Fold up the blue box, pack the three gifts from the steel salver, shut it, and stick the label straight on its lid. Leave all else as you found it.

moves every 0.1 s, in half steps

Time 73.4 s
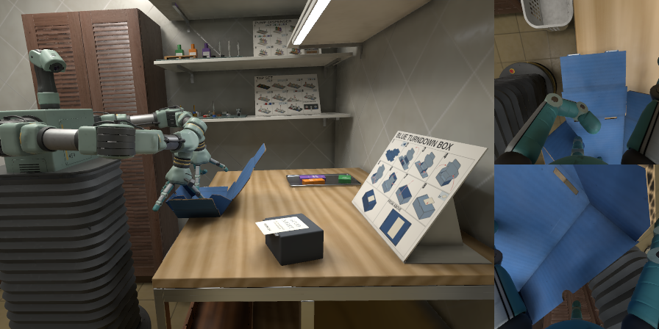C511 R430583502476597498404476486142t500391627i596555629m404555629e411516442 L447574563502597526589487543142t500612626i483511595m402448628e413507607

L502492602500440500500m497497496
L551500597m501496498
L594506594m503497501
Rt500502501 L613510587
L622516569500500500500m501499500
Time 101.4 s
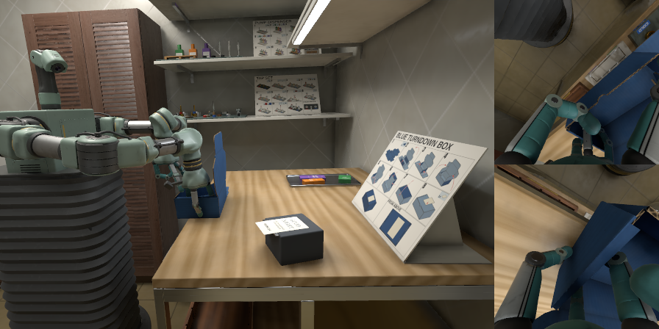C511 R457582483509599505508494600017t500484647i514508646m486509646e406522427 L424567507495600506535496594142t500611626i482510595m402443626e419516573

L505526497
L497526504
L493526508
L491526509m501501501
L489528510m503501503
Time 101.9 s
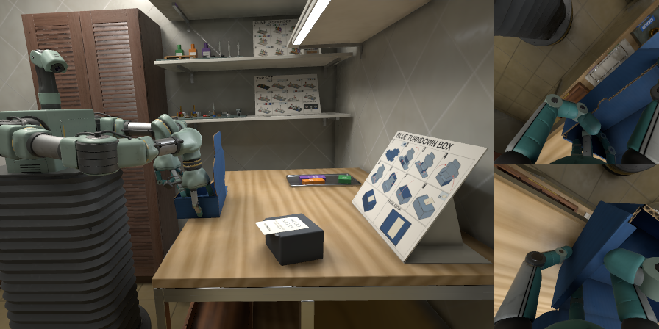C511 R457582483509599505508494600017t500484647i514508646m486509646e406522427 L425572507497600504535497594142t500611626i482510595m400443625e419520573

L489532510
L491534509m504501503
L493528508m504501504
Lm504501504
L496520504
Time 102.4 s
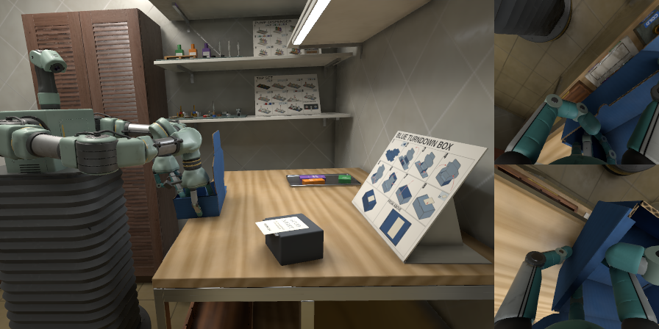C511 R457582483510599505508495600017t500484647i514508646m486509646e406522427 L424575508500600501535499594142t500612626i482510595m398440621e419523576

hold
Lt500500501m503502504
Lm503503504
Lt500499502
Lt500499500m503503505
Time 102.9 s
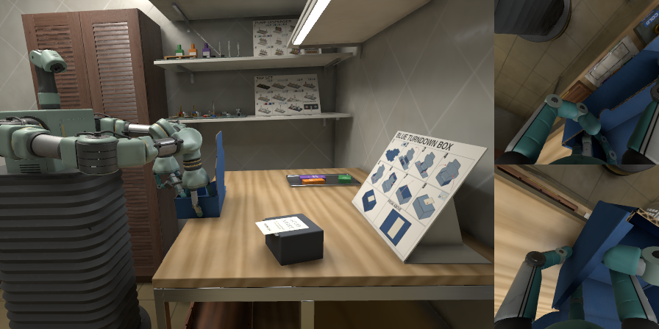C511 R457582483509599505508495600017t500484647i514508646m486509646e406523427 L424576508500600501535499594142t500612627i482510595m396441619e419524576

L493510504t500488509i505497516m521512520
R495496503t500498499i503502500m498501500 L490494507508500507500t500477516i549472555m537520528
R493498504t500491500i508504501m493504501 L483472511506500504500t500488508i593447544m535518524
R491498504t500486500i512507501m488506501 L472458525506498504500t500504495i601442518m526514518
R490500507t500488500m489506500 L462446541t500516486i574458487m507506505
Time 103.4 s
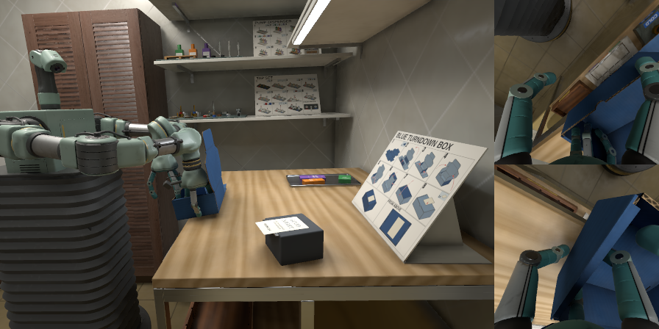C511 R457582484509599505508494600031t500476647i521512647m480512647e406523427 L422573509500600501535499594142t500597637i557467649m424455641e419522578

R487496509t500493500m493504500 L451438554504496504500t500512490i539478480m484492491
R487494509m495502500 L437442567504494504500i517491487m482489488e496480549
R487470506i502501500 L435450580505494506500m486491489e493486562
R489440505m499501500 L438456587505494506500m494496494
R490412503 L454470595i501499499m498499498
